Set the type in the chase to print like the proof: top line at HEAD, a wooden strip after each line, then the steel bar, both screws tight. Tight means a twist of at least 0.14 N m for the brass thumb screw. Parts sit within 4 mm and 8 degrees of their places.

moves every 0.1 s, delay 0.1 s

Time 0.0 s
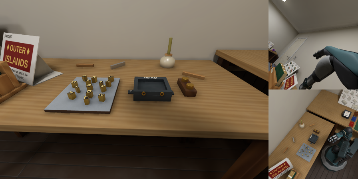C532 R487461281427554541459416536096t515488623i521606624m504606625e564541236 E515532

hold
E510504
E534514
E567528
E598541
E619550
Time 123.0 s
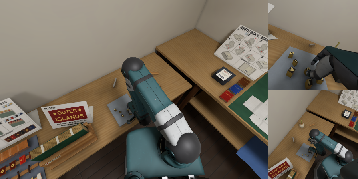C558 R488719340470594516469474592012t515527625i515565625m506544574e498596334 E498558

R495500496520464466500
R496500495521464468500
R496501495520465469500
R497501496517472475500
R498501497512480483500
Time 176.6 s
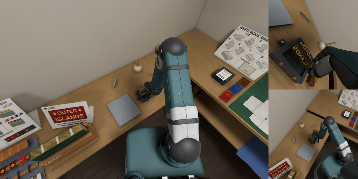C558 R534716384534592520446502584004t515534624i516562625m507544565e536578340 E498558

R500506500
R499505501
R499503501
R499501501500500500500
hold
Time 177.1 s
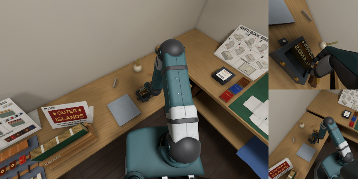C558 R533718384533592520446502584004t515534624i516562625m507544565e535580341 E498558

hold
R500500500
hold
Rt500503499i500496499
R500500499t499500500i500499500
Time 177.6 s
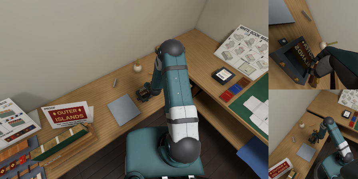C558 R533718384533592520446502584004t515534624i515562625m507544565e535580341 E498558

Rt500498500i500502500
Rt500496500i500504500
R500496500i500504500
R501489500t500496500i500502500m500500501
R501485504500501501500m500499505
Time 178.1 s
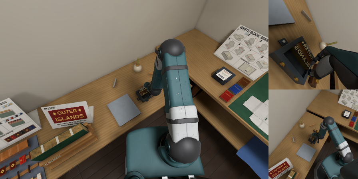C558 R533717384533592520446502584010t514530624i515566626m507544565e535579341 E498558

R502485512499504502500m499500506
R506489525498508505500t501499500m500500502
R510495541498512508500m500500502
R512499550498514509500m500500502
R513500553497515510500m499501504
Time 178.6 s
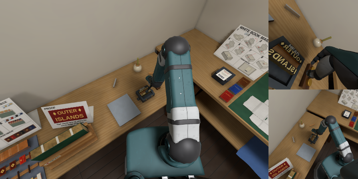C558 R536712398527595513458500591012t515528624i516566625m507543570e538576339 E498558

R515500553498516510500m500500502
R516499553498516510500m500500502
R518501552498516510500m500500502
R518503550499515509500
R517510543500513508500
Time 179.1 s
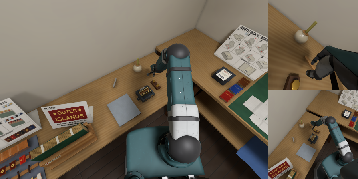C558 R544712427511599502488500599012t515528624i516566625m506543574e544587344 E498558

R513520533500510506500
R509525521500506504500
R505525510501503502500
R502518503
R500508500501500500500
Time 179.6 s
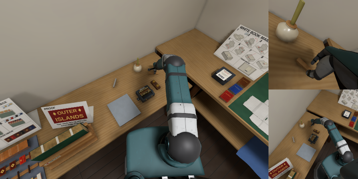C558 R549723439503600499501501600012t515528624i516566625m506544574e547607348 E498558

hold
hold
hold
R497506501t500505500i500495500
R495511503500500501500
R496508502i500495500
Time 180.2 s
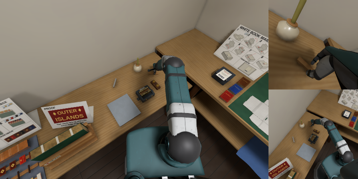C558 R548726440503600500501500600009t515530624i516564626m506544574e546612349 E498558

R499503500500499499500t500504500i501494500
R499500499501491494500t500504500
R498501499501482487500t500501500i500498499
R496502499503476482500m500500499
R496502498505473480500m500500498
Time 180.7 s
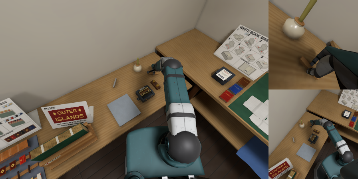C558 R547727440512599502488500599005t516532625i516560626m506544574e546612349 E498558

R496501497507474479500
R497501497508478482500
R499501499505488489500
R500501500
hold
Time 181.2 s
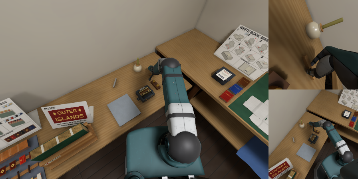C558 R547727440539589523449500586006t515531625i516560625m506544572e543611349 E498558

R500500500500500500500
hold
Rt500501499i500499500
Rt500501500i500499500
Rt500499500i500501500
Rt500497500i500503500
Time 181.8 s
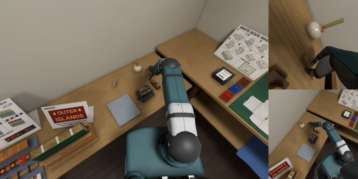C558 R546728440539589523449500586006t515531625i516560626m506544572e543611349 E498558

Rt500496500i500504500
Rt500497500
Rt500499500m500500501
Rt500501500
Rm500500501
Rm500500501
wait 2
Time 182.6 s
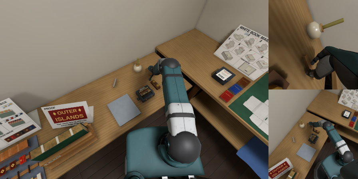C558 R546728440539589523449500586011t515528625i516564626m506544574e543611349 E498558

R501499500497507506500t500506500i500495500
R502498501494513511500
R502498501496509508500t500506500i500494500
R501500500499502502500t500502499i500498499
R499501499503494495500t500502499i500498499m500500499
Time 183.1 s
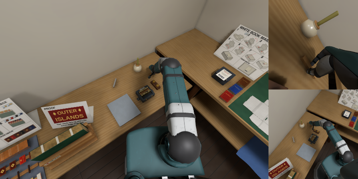C558 R547727440532594514460500591005t515533625i515561626m506544574e544611349 E498558

R498501498505488489500
R499501498504491492500m500500498
R500500500502497497500
hold
R500500500
